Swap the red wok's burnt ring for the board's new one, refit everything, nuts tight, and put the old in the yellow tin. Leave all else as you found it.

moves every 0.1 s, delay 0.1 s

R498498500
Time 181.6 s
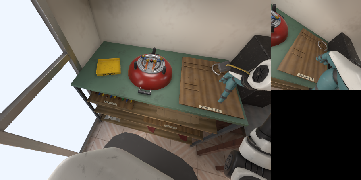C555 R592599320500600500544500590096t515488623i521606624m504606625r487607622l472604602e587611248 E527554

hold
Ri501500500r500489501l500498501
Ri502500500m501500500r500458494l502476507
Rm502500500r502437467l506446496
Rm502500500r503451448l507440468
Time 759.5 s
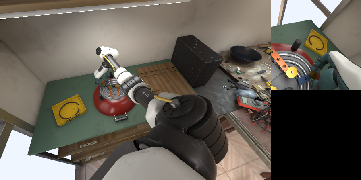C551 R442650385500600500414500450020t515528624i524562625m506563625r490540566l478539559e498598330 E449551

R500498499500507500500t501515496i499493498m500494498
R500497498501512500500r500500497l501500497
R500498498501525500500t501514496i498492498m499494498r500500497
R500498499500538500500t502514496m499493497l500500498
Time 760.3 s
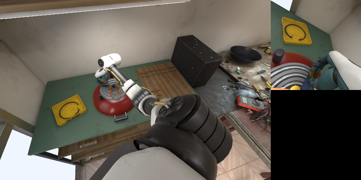C551 R442650385501600500403501526017t515530624i524561626m506562625r490540559l479539553e511617316 E449551

R500498499501556500500
R500498499500557500500i499492497m500494498r500501498l500501499
R501498499500557500500
R501498499500556499500
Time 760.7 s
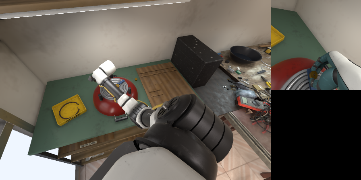C551 R442650385500600499450501586017t514530624i524561626m506563625r490541557l478541552e502622304 E449551

R501498499500557499500t503514496i498493498r499502499l500501499
R501498499501557499500
R501498499501557499500
R501498499500556499500
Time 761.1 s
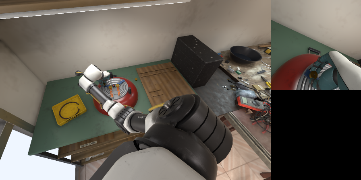C551 R442651385500600499526501597017t515530624i524561626m506563625r490543556l478542551e486616302 E449551

R501498499500552499500
R501498499500544499500
R501498498500532500500
R501497498500516500500
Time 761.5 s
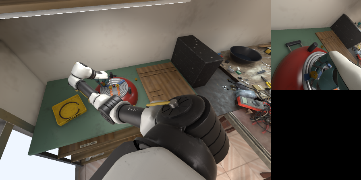C551 R442651385500600499580500560016t515530624i524561626m506562625r489543556l478542551e474601309 E449551

hold
hold
R501497498500496500500t501511497i499494498m500495498
R501496498500490500500t500504499i500498499m500498499
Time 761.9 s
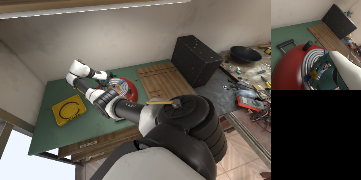C551 R442650385500600499585500553017t516530624i524561626m506562625r489543556l478542551e473600310 E449551

R501496498500477500500t500499500i500501500m500501500
R500495498501464500500t499497500i500503500m500503500
R500496498500455501500t499496500i500504500m500505500
R501496499500449501500
